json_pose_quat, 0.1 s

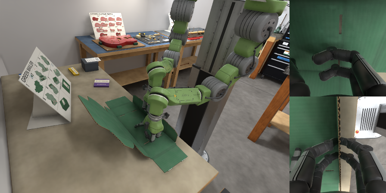R 391 -6 48, -3 0 -100, -100 1 3, 0, tips 19 -4 145, 18 8 146, -18 8 145, -18 -3 145. L 483 112 5, 0 -3 -100, 1 100 -3, 60, tips 18 -25 95, 18 -101 130, -18 -100 131, -18 -22 98. Base. Camera 869 490 611, -54 -63 -56, -80 59 9
{"right": {"position": [0.391, -0.006, 0.048], "rotation": [0.009, 0.703, -0.711, -0.009], "gripper": 0.000, "thumb": [0.019, -0.004, 0.145], "index": [0.018, 0.008, 0.146], "middle": [-0.018, 0.008, 0.145], "ring": [-0.018, -0.003, 0.145]}, "left": {"position": [0.483, 0.112, 0.005], "rotation": [0.001, 0.004, 1.000, -0.015], "gripper": 0.060, "thumb": [0.018, -0.025, 0.095], "index": [0.018, -0.101, 0.130], "middle": [-0.018, -0.100, 0.131], "ring": [-0.018, -0.022, 0.098]}, "base": [0.000, 0.000, 0.000]}

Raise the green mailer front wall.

{"right": {"position": [0.392, -0.006, 0.043], "rotation": [0.010, 0.703, -0.711, -0.008], "thumb": [0.019, 0.025, 0.125], "index": [0.018, -0.035, 0.112], "middle": [-0.018, -0.034, 0.113], "ring": [-0.018, 0.037, 0.112]}, "left": {"position": [0.478, 0.148, 0.038], "rotation": [-0.002, 0.003, 1.000, 0.000], "gripper": 0.062, "index": [0.018, -0.103, 0.129], "middle": [-0.018, -0.104, 0.128], "ring": [-0.018, -0.022, 0.097]}}
